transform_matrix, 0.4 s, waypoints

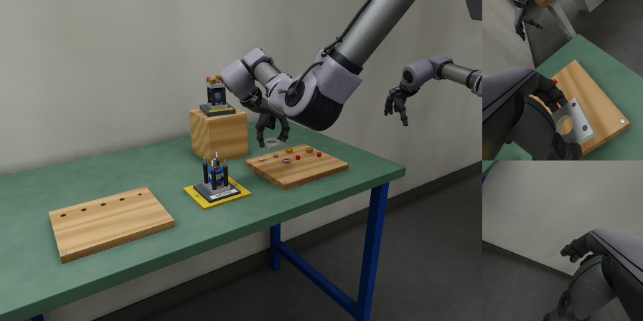R 612 -204 945, 5 -22 -98, 99 -12 7, 96, tips 15 -12 123, 26 105 124, 5 106 125, -16 106 122, -40 102 103. L 450 353 980, 0 0 -100, -24 97 0, 53, tips 15 -12 124, 24 -80 125, 5 -80 125, -12 -43 56, -28 -40 51. Base. Camera -519 720 1365, 88 -25 -40, -28 -96 -3
right matrix: 0.129 0.991 0.045 0.612 0.969 -0.117 -0.217 -0.204 -0.210 0.072 -0.975 0.945; gripper: 0.096; thumb: 0.015 -0.012 0.123; index: 0.026 0.105 0.124; middle: 0.005 0.106 0.125; ring: -0.016 0.106 0.122; little: -0.040 0.102 0.103
left matrix: -0.971 -0.239 -0.001 0.450 -0.239 0.971 0.000 0.353 0.001 0.000 -1.000 0.980; gripper: 0.053; thumb: 0.015 -0.012 0.124; index: 0.024 -0.080 0.125; middle: 0.005 -0.080 0.125; ring: -0.012 -0.043 0.056; little: -0.028 -0.040 0.051
base: 0.000 0.000 0.000

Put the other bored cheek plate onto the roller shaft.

right matrix: 0.130 0.991 0.045 0.612 0.969 -0.117 -0.218 -0.204 -0.211 0.072 -0.975 0.945
left matrix: -0.965 -0.262 -0.007 0.439 -0.262 0.965 0.005 0.516 0.005 0.007 -1.000 1.001; gripper: 0.038; thumb: 0.016 -0.031 0.122; index: 0.023 -0.071 0.124; middle: 0.005 -0.071 0.123; little: -0.027 -0.040 0.051
